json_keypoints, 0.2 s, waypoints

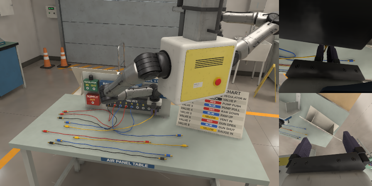R 326 -402 525, 0 0 -100, 0 -100 0, 94. L 345 9 81, 5 -4 -100, -57 -82 0, 13. Base. Camera -764 652 828, 82 -39 -43, -42 -91 3
{"right": {"points": [326.2, -401.9, 645.3, 326.3, -344.9, 525.3, 326.1, -458.9, 525.4]}, "left": {"points": [338.3, 13.7, 200.7, 335.2, -4.2, 81.0, 354.1, 23.0, 81.0]}, "base": [0.0, 0.0, 0.000]}

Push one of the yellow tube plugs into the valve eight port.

{"right": {"points": [326.3, -402.0, 645.5, 326.4, -345.1, 525.4, 326.2, -459.1, 525.5]}, "left": {"points": [342.0, 10.2, 201.7, 343.9, -3.2, 82.0, 355.5, 13.2, 82.0]}, "base": [0.0, -0.1, 0.000]}
